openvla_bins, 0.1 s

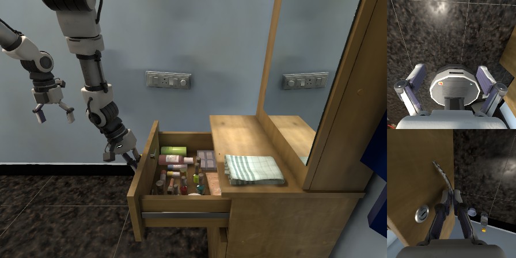R -183 130 707, 38 82 43, -93 33 18, 6. L -506 -25 783, -1 88 47, 100 1 0, 96. Camera 1009, 1 -88 -48

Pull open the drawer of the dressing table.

128 128 128 128 128 128 0 128 128 128 128 128 128 255
